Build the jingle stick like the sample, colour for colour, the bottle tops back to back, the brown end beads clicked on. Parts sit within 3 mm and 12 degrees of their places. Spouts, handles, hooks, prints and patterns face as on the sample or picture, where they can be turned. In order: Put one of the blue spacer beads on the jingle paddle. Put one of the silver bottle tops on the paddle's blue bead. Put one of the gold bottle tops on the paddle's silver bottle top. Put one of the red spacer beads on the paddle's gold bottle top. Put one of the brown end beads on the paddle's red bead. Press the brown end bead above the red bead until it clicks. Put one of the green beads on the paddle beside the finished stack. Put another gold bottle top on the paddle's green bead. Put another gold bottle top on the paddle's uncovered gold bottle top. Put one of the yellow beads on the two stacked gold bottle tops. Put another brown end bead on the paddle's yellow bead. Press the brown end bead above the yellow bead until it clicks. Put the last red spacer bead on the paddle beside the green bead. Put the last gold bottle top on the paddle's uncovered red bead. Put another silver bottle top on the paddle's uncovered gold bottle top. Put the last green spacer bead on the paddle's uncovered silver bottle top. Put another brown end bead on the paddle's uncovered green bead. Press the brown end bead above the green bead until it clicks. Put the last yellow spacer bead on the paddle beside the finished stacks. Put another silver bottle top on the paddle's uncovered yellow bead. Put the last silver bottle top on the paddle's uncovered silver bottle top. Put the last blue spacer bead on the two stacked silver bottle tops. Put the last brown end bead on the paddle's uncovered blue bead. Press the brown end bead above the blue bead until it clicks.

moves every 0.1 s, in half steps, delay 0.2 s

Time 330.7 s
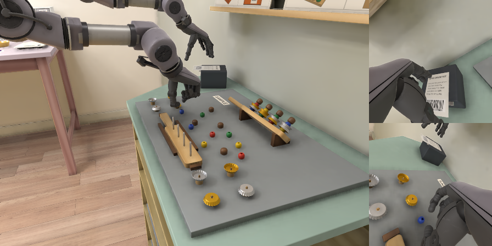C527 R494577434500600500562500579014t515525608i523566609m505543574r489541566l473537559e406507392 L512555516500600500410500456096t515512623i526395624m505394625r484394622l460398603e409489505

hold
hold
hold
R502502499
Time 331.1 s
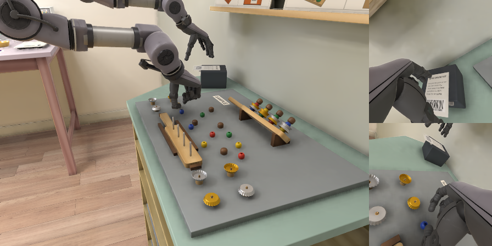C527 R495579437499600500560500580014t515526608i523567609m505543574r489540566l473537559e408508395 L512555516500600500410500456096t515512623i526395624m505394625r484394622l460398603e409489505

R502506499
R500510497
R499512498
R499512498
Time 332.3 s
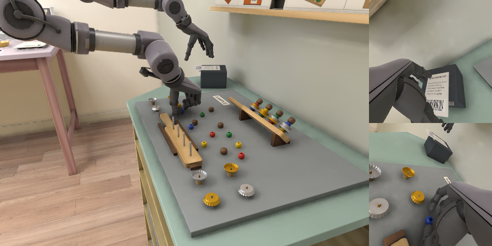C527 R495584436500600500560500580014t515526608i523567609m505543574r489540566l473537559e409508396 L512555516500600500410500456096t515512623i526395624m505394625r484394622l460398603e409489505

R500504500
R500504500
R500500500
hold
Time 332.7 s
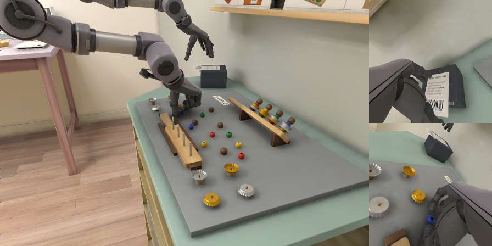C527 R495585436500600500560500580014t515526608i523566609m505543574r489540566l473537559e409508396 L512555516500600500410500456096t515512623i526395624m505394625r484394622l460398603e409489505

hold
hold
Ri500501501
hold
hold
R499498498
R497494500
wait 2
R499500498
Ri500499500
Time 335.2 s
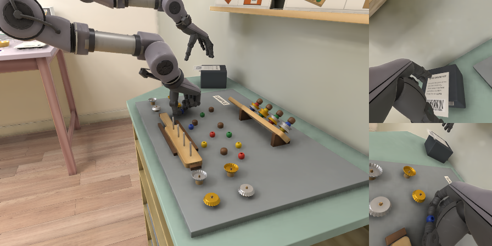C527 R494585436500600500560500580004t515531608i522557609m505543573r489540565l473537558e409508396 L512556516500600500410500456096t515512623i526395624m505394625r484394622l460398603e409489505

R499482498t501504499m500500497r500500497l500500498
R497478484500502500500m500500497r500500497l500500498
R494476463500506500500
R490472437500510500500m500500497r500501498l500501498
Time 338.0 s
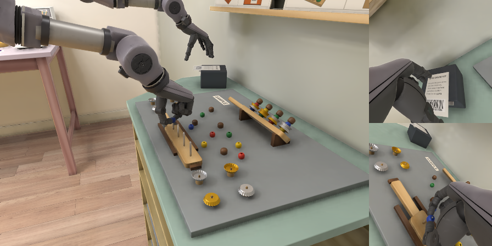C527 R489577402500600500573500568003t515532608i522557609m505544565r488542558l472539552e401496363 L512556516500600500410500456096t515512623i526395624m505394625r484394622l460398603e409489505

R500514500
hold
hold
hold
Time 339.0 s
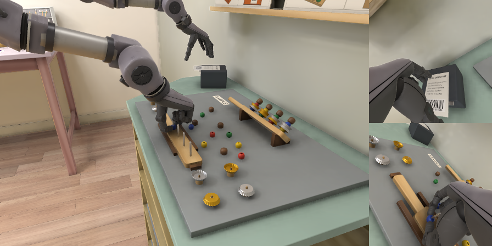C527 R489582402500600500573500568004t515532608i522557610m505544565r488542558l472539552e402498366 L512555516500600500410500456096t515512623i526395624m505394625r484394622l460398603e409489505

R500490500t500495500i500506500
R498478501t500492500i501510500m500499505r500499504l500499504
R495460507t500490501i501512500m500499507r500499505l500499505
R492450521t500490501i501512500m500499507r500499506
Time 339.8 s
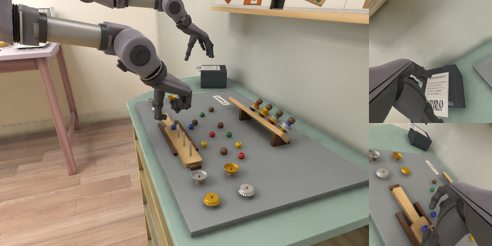C527 R487572407501600500573500568025t515518609i523574610m505543572r489540564l473538557e398497364 L512556516500600500410500456096t515512623i526395624m505394625r484394622l460398603e409489505

R464528593
R465528591
R469526583
R473524569
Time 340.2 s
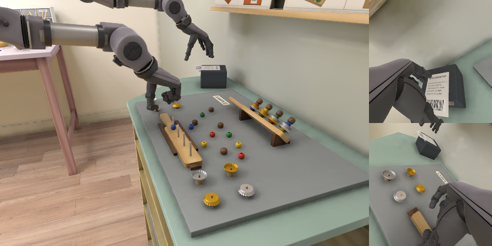C527 R479575426501600500573500569026t515518608i523575610m505543574r489540566l473537559e389504384 L512555516500600500410500456096t515512623i526395624m505394625r484394622l460398603e409489505

R481522548
R488518532
R495510515
hold
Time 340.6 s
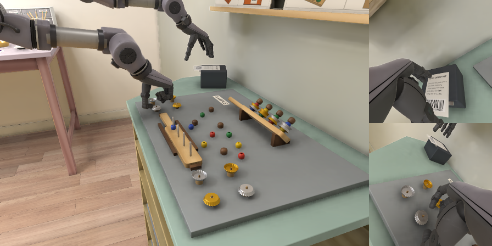C527 R474580440500600500572500569026t515518608i523575610m505543574r489540566l473537559e384506401 L512555516500600500410500456096t515512623i526395624m505394625r484394622l460398603e409489505

R500500500
hold
R500502500t501502500i500498500
R500510497t500506500i499495500
R500520497
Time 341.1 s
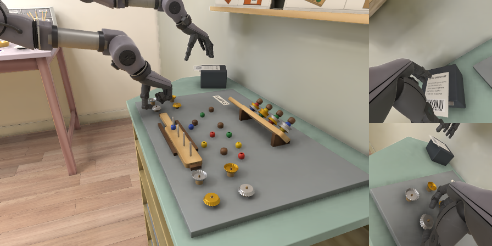C527 R473581442501600500572500569026t515518608i523575610m505543574r489540566l473537559e384506403 L512555516500600500410500456096t515512623i526395624m505394625r484394622l460398603e409489505

R502516499i500495500
Ri499495500
Ri499495500
Rt500501500i499495500
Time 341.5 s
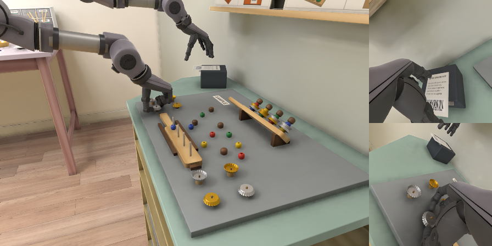C527 R473584442500600500572500569018t515524608i523570610m505543574r489540566l473537559e385507403 L512556516500600500410500456096t515512623i526395624m505394625r484394622l460398603e409489505

Rt500502500i499495500
Rt500503500i499495500
Rt501500500i500499499
Rt501502499i500497498m500500499r500501499l500500499
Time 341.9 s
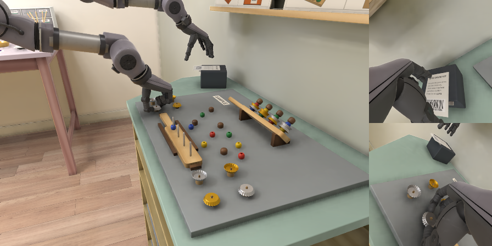C527 R473584442500600500572500569014t515525608i522564610m505543574r489540566l473537559e385507403 L512556516500600500410500456096t515512623i526395624m505394625r484394622l460398603e409489505

Rt501503499m500500497r500500497l500500497
Rt500505499i499496499
R500498500i500495499m500500497r500500497
R500494500m500500497r500500497l500500498
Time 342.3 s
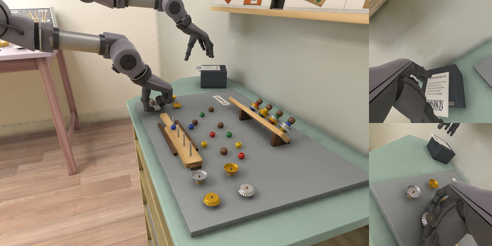C527 R473584442500600500572500569012t516526608i522563609m505543573r489540565l473537558e385507403 L512556516500600500410500456096t515512623i526395624m505394625r484394622l460398603e409489505

R500490500t501505499i500495498m500500497l500500498
R502486496m500500497r500500497l500500498
R507482481
R514478461501502502500m500500497r500501498l500501498
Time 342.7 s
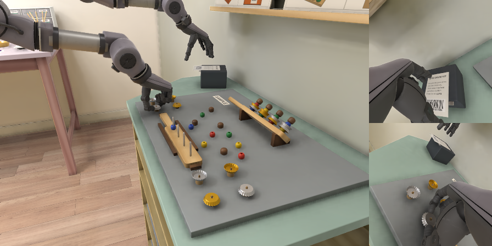C527 R473583442500600500572500569012t515526608i522562610m505544569r489540561l473537555e384507403 L512556516500600500410500456096t515512623i526395624m505394625r484394622l460398603e409489505

R523476438501504502500
R531474423500506500500
R534470412500506500500m500501499r500501499l500501499
R533470410500506500500
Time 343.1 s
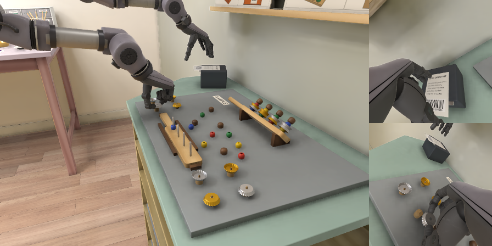C527 R476578435500600500573500568011t515526609i522562610m505544565r488541558l473538553e386506395 L512555516500600500410500456096t515512623i526395624m505394625r484394622l460398603e409489505

R534472412
R533476413500504500500
R531484423500506500500
R526494435
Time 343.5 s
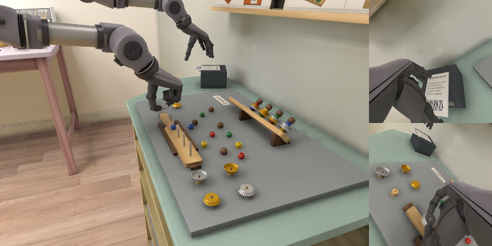C527 R483573417500600500576500565012t515526609i522562610m505544564r488542558l472539552e392502375 L512555516500600500410500456096t515512623i526395624m505394625r484394622l460398603e409489505

R516506454
R509512471499502498500
R504510489
R502504499
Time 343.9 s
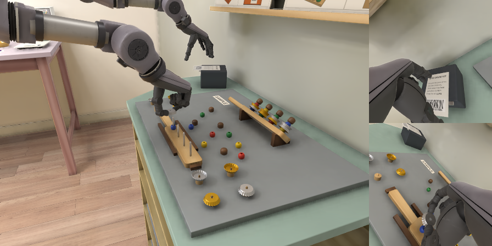C527 R488571403500600501578500563012t515526609i522562610m505544564r488542558l472539552e398495361 L512555516500600500410500456096t515512623i526395624m505394625r484394622l460398603e409489505

hold
hold
R500508500
R503514500
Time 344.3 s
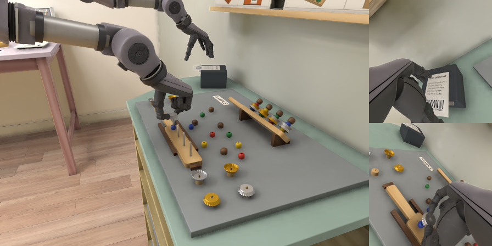C527 R489572402500600500578500562012t515526609i522562610m505544564r488542558l472539552e399495361 L512555516500600500410500456096t515512623i526395624m505394625r484394622l460398603e409489505

R504516502
R504514502
R500522500
R499528498
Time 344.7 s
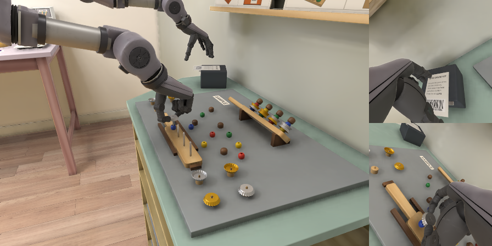C527 R489574402500600500578500562012t515526609i522562610m505544564r488542558l472539552e399496363 L512555516500600500410500456096t515512623i526395624m505394625r484394622l460398603e409489505

R499524498
R500514500
R500506500
hold
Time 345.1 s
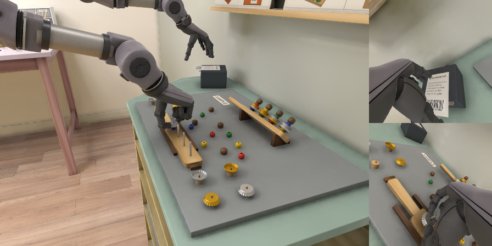C527 R489579402500600500578500562012t515526609i522562610m505544564r488542558l472539552e400498366 L512555516500600500410500456096t515512623i526395624m505394625r484394622l460398603e409489505

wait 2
R500502500t501502499i500498499
Rt501500500i500499500
Rt500499500i500501500
hold
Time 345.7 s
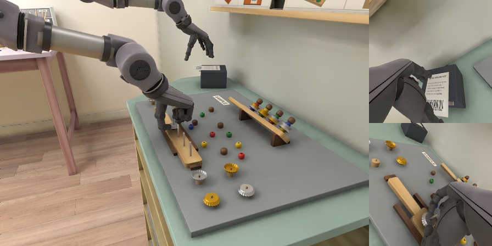C527 R489580402500600500578500562012t515526609i522562610m505544564r488542558l472539552e400498366 L512555516500600500410500456096t515512623i526395624m505394625r484394622l460398603e409489505

Rt499498500i500501500
Rt500498500i500501500
Rt500495500i501505500
Rt500492501i501510499m500499505r500499504l500499503
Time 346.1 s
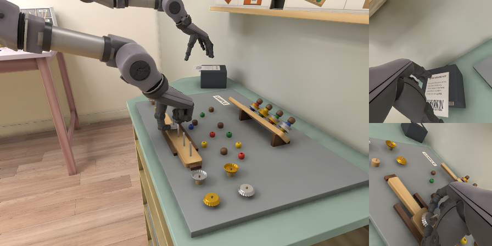C527 R489580402500600500578500562014t515525609i522564610m505544564r488542558l472539552e400498366 L512555516500600500410500456096t515512623i526395624m505394625r484394622l460398603e409489505

R500490500i501510499m500500506r500499505l500499505
R502478499t501497499m500500506r500499506l500499505
R511466485t501501499i500502500m500500505r500499505l500499504
R522458467m500499504
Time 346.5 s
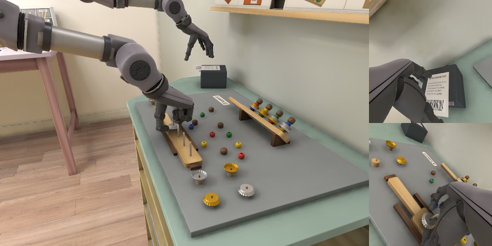C527 R489579402500600500578500562026t515517610i523572610m505544568r489541561l473538555e400498366 L512555516500600500410500456096t515512623i526395624m505394625r484394622l460398603e409489505

R539462442501500502500t500501500l500500502
R552474423r500500501
R558488415
R561494412
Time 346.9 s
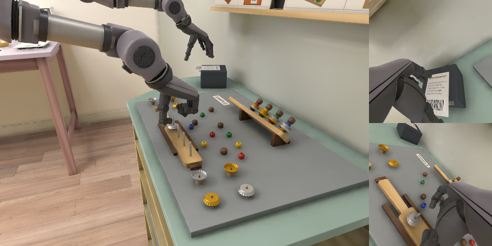C527 R493572396500600500578500562026t516518609i523575610m505543574r489540565l473537559e404493357 L512556516500600500410500456096t515512623i526395624m505394625r484394622l460398603e409489505

R561498409
R561498409
R560502411
R560508413497500500500
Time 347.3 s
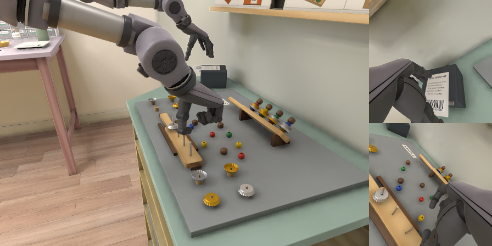C527 R506570378500600501578500563026t516518609i523575610m505543574r489540566l473538560e417485349 L512555516500600500410500456096t515512623i526395624m505394625r484394622l460398603e409489505

R552520426
R541534440
R522540465
R510538484
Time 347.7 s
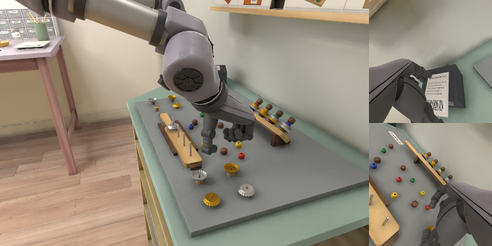C527 R518572360500600500578500563026t516518609i523575610m505543574r489540566l473538560e432482352 L512556516500600500410500456096t515512623i526395624m505394625r484394622l460398603e409489505

R500524494
R500510497
hold
hold
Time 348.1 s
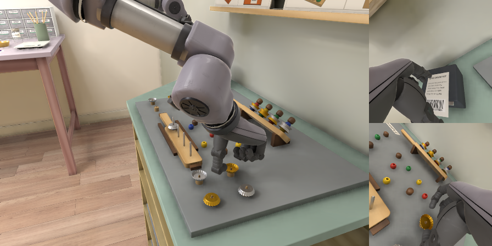C527 R521579356500600500578500563026t516518609i523575610m505543574r489540566l473538560e442484361 L512555516500600500410500456096t515512623i526395624m505394625r484394622l460398603e409489505

R500506500t500503500i500498500
R499512498501502502500t500506500i500495500
R500510500
R500504500500500500500i500495500
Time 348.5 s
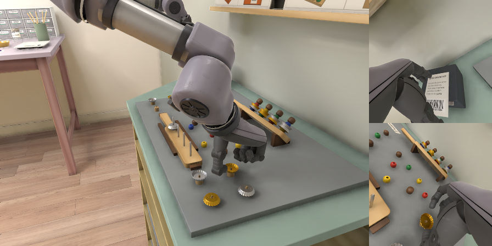C527 R521579355500600500578500563025t516518609i523574610m505543574r489540566l473538560e443484361 L512556516500600500410500456096t515512623i526395624m505394625r484394622l460398603e409489505

Ri500495500
Rt500501500i500495500
Rt500501500i500495500
Rt500503500i500495500
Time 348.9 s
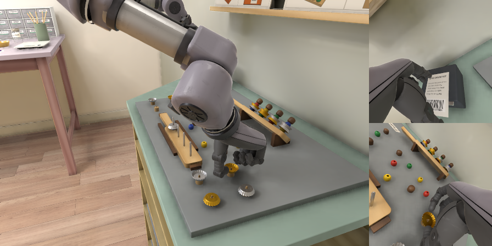C527 R521581355500600500578500562016t516524609i523568610m505543574r489540566l473538560e445484363 L512556516500600500410500456096t515512623i526395624m505394625r484394622l460398603e409489505

Rt500500499i500499500
Rt500501499i500498499r500500499l500500499
Rt500503498i500497498m500500497r500500497l500500497
Rt500503499
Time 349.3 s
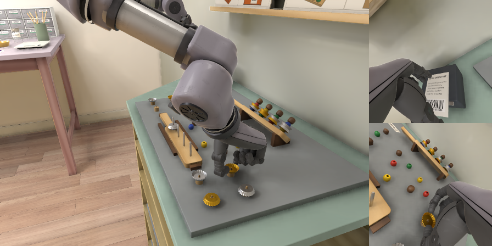C527 R521581355500600500578500562013t516525609i522563610m505543574r489540566l473538560e444484363 L512555516500600500410500456096t515512623i526395624m505394625r484394622l460398603e409489505

R500498500t501504499i500496499m500500497r500500497
R500494500m500500497r500500497l500500498
R502490499t501502499i500497499m500500497l500500498
R498484501r500501498
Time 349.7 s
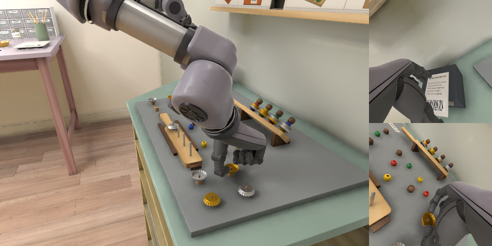C527 R521581355500600500578500562013t515526608i522564609m505543571r489540563l473538557e444484363 L512556516500600500410500456096t515512623i526395624m505394625r484394622l460398603e409489505

R489478515t500502499m500501498l500501499
R476476534m500501499
R459476557
R450478573
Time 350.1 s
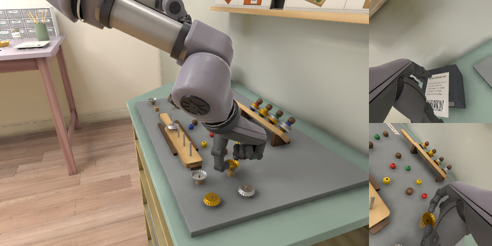C527 R521577356500600500578500562013t516526608i522564610m505543568r489541560l473538555e439484359 L512555516500600500410500456096t515512623i526395624m505394625r484394622l460398603e409489505

R442478585
R443480590i500496498
R444480588l500500499
R445482586t501503499i500495498m500500499r500501499
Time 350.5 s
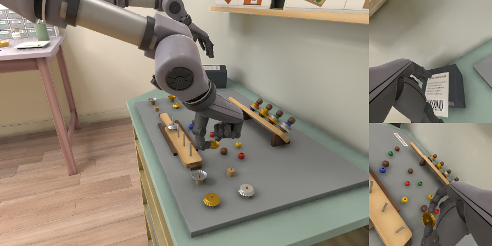C527 R511573369499600499578501562013t515526608i522564610m505544567r488541560l473539554e423484350 L512556516500600500410500456096t515512623i526395624m505394625r484394622l460398603e409489505

R442484585m500500498r500501498l500501498
R442486583
R449492576m500500498
R456500565r500500499
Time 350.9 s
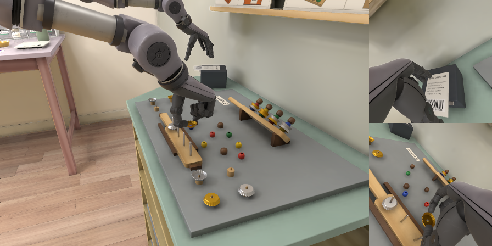C527 R499569387500600500578501562013t516526609i522564610m505544566r488542559l473539553e410487351 L512556516500600500410500456096t515512623i526395624m505394625r484394622l460398603e409489505

R470510545t500503499i500496498
R481516527t500502499i500497498m500500501r500500501
R492512512m500500502l500499501
R498506504i500497499r500499502l500499502
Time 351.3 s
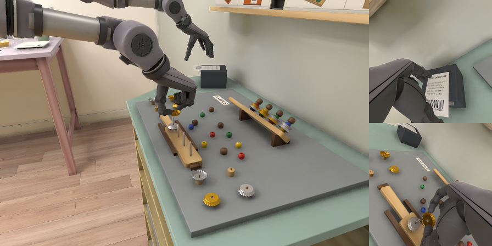C527 R490568400500600500578500562013t516526609i522564610m505544565r488542558l472540552e400493358 L512555516500600500410500456096t515512623i526395624m505394625r484394622l460398603e409489505

Rm500500502
hold
hold
R500502500
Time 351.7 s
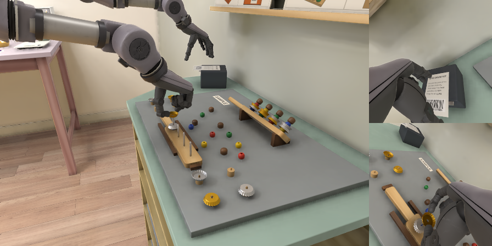C527 R489570402499600500578500562013t515526609i522564610m505544567r488541560l473539554e399495360 L512555516500600500410500456096t515512623i526395624m505394625r484394622l460398603e409489505

R500504500
R500508500
R503512500
R503520500
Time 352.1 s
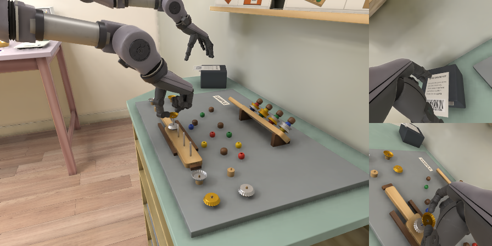C527 R489571402499600500578500562013t515526609i522564610m505544567r488541560l473539554e399495361 L512556516500600500410500456096t515512623i526395624m505394625r484394622l460398603e409489505

R500526500
R497522500
R497514500
R500506500
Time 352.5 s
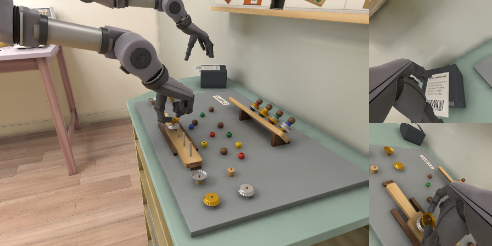C527 R489575402499600500578501562013t515526609i522564610m505544567r488541560l473539554e400496363 L512555516500600500410500456096t515512623i526395624m505394625r484394622l460398603e409489505

hold
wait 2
R500502500t500501499i500498499
Rt500501500i500499500
Rt500499500i500501500
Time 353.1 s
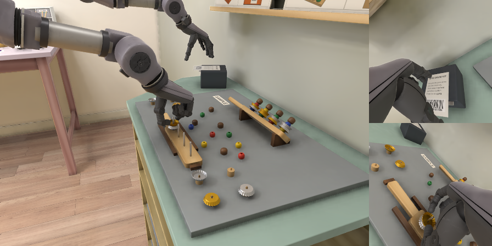C527 R489576402500600500578500562013t515526609i522564610m505544567r488541560l473539554e400497364 L512555516500600500410500456096t515512623i526395624m505394625r484394622l460398603e409489505

hold
Rt500498500i500502500
Rt500498500i500504500m500500503r500499502l500499502
R500490500t500499500m500499505r500499504l500499503
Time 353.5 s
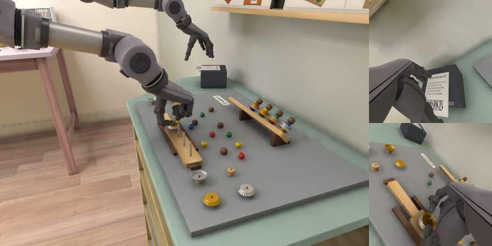C527 R489577402500600500578500562014t515525609i522564610m505544567r488541560l473539554e400497364 L512555516500600500410500456096t515512623i526395624m505394625r484394622l460398603e409489505

R504480499r500499505l500499504
R527476492500502500500m500500504r500500504
R555478487502506499500t500501500l500500502
R583484483502508499500
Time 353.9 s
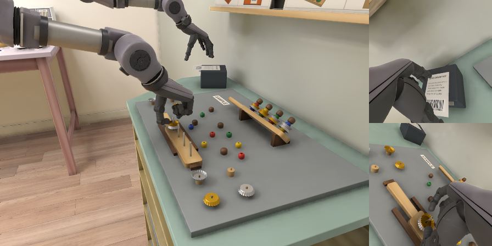C527 R489575402499600500578500562017t515523609i523568610m505543572r489540563l473538557e400496363 L512556516500600500410500456096t515512623i526395624m505394625r484394622l460398603e409489505

R599496480499510498500r500500501
R595516481500510500500
R579532484500508500500
R546542489
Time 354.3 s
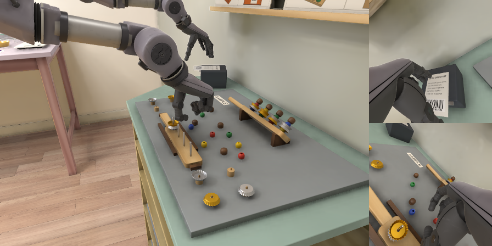C527 R504572398500600500581500558017t515524609i523568610m505544574r489540566l473538559e411497364 L512556516500600500410500456096t515512623i526395624m505394625r484394622l460398603e409489505

R520540496
R504526499
R500508500
hold
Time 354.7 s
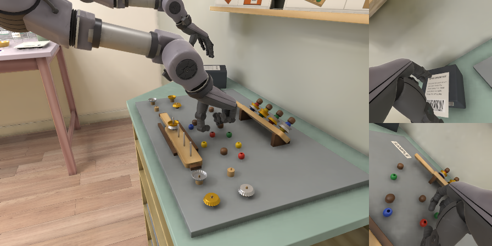C527 R515579396500600501583500555017t515524609i523568610m505544574r489540566l473538559e422499372 L512555516500600500410500456096t515512623i526395624m505394625r484394622l460398603e409489505

hold
R500514500t500501500i500498500
R500524500t500505500i499495500
R500524500
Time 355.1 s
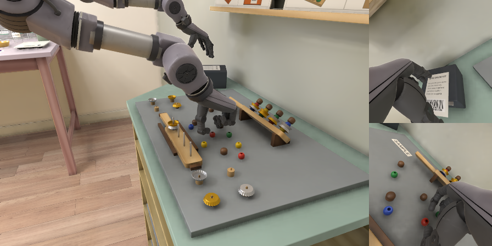C527 R515580396500600500583500555017t515524609i523568610m505544574r489540566l473538559e423499373 L512555516500600500410500456096t515512623i526395624m505394625r484394622l460398603e409489505

R500514500i499495500
R500508500i499495500
Rt500501500i499495500
Rt500502500i499495500
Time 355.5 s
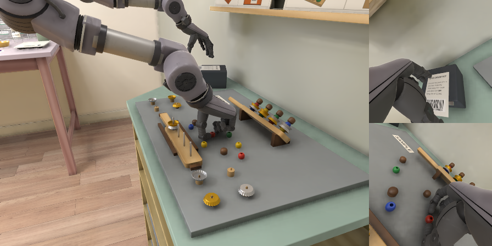C527 R515585396500600500583500555010t515529609i522563610m505544574r489540566l473538559e424500376 L512555516500600500410500456096t515512623i526395624m505394625r484394622l460398603e409489505

Rt500503500i499495500
Rt500504500i499495500
Rt500500499i500499499
Rt501503498i500497497m500500499r500500499l500500499
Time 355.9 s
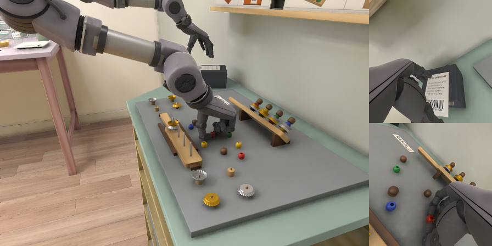C527 R515585396500600500583500555005t515531609i522557610m505544574r489540566l473538559e424500376 L512556516500600500410500456096t515512623i526395624m505394625r484394622l460398603e409489505

Rt501504498i500496497m500500497r500500497l500500497
R500496500t501505498i500495498
R500492500m500500497r500500497
R502486499m500500497r500500497l500500498
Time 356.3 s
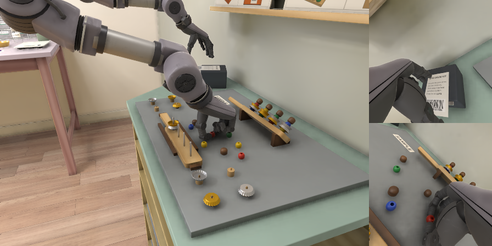C527 R515585396500600500583500555004t515531608i522556609m505544573r489540565l473538558e424500376 L512556516500600500410500456096t515512623i526395624m505394625r484394622l460398603e409489505

R497480500m500500497l500500498
R483470504m500500497r500500497l500500498
R458462510500498500500
R431456515500494500500m500500497r500501498l500501498
